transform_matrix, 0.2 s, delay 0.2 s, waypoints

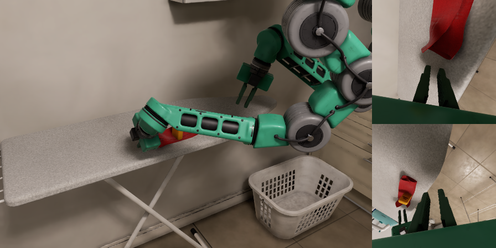R 276 78 994, 22 26 -94, -81 -49 -33, 20. L 438 406 912, 67 -18 -72, -69 20 -70, 17. Base. Camera -310 908 1453, 64 -61 -47, -69 -72 0
right matrix: 0.549 -0.806 0.223 0.276 -0.830 -0.493 0.261 0.078 -0.100 -0.328 -0.939 0.994; gripper: 0.020
left matrix: -0.269 -0.691 0.671 0.438 -0.963 0.195 -0.185 0.406 -0.003 -0.696 -0.718 0.912; gripper: 0.017
base: 0.000 0.000 0.000

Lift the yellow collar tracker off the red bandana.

right matrix: 0.549 -0.806 0.223 0.276 -0.830 -0.493 0.261 0.079 -0.100 -0.328 -0.939 0.994; gripper: 0.019
left matrix: -0.269 -0.836 0.478 0.435 -0.963 0.234 -0.132 0.405 -0.002 -0.496 -0.869 0.961
